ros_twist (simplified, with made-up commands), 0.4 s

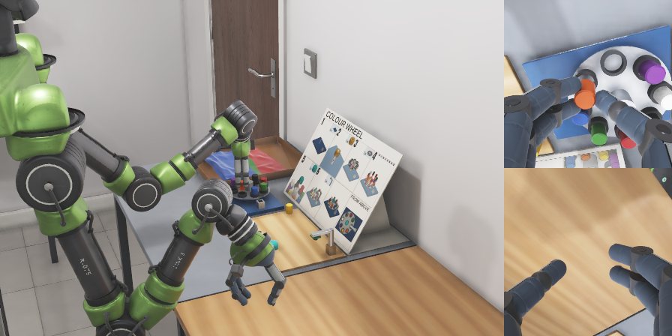R 446 -324 143, 9 0 -100, -77 64 -7, 40, tips 0 -29 145, 12 27 146, -12 28 147. L 657 352 82, -1 -2 -100, 32 95 -2, 11, tips 0 14 146, 12 -15 147, -12 -13 147. Base. Camera 15 -1468 972, 32 86 -40, 93 -36 -2

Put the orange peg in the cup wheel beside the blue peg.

right_twist: {linear: {x: 0.000, y: 0.000, z: 0.000}, angular: {x: 0.00, y: 0.00, z: 0.00}}
right_gripper: {position: 0.039}
right_thumb: {thumb_x: 0.000, thumb_y: 0.000, thumb_z: 0.000}
right_index: {index_x: 0.000, index_y: 0.000, index_z: 0.000}
right_middle: {middle_x: 0.000, middle_y: 0.000, middle_z: 0.000}
left_twist: {linear: {x: 0.000, y: 0.000, z: -0.006}, angular: {x: 0.00, y: 0.00, z: 0.00}}
left_gripper: {position: 0.000}
left_thumb: {thumb_x: 0.000, thumb_y: 0.000, thumb_z: 0.000}
left_index: {index_x: 0.000, index_y: 0.000, index_z: 0.000}
left_middle: {middle_x: 0.000, middle_y: 0.000, middle_z: 0.000}
cmd_vel: {linear: {x: 0.000, y: 0.000}, angular: {z: 0.000}}
